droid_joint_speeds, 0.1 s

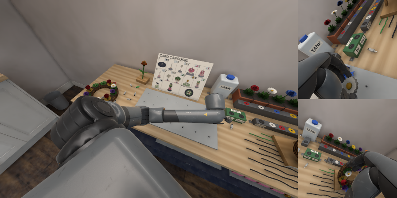R joints 30 79 2 126 74 -93 43, 520 -313 419, 0 0 -100, 100 0 0, 96, tips 17 -13 122, 29 106 123, 6 107 125, -18 107 121. L joints 33 16 -43 92 11 -74 42, 613 0 101, 0 -1 -100, -98 22 0, 35, tips 17 -22 123, 26 -74 124, 6 -73 124, -13 -42 57. Torso joints 718. Base. Head 45 50. Camera 105 54 649, 46 46 -76, 71 -71 0

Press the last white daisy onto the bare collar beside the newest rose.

[-0.01, 0.00, 0.01, 0.00, 0.00, 0.00, -0.01, 0.00, 0.000, 0.000, 0.000, 0.000, 0.000, 0.000, 0.000, 0.000, 0.000, 0.000, 0.000, 0.000, -0.39, 0.34, 0.27, 0.74, -0.04, -0.34, 0.02, 0.79, 0.000, 0.000, 0.000, 0.000, 0.000, 0.000, 0.000, 0.000, 0.000, 0.000, 0.000, 0.000, 0.000, 0.000, 0.000, 0.00, 0.00, 0.00]
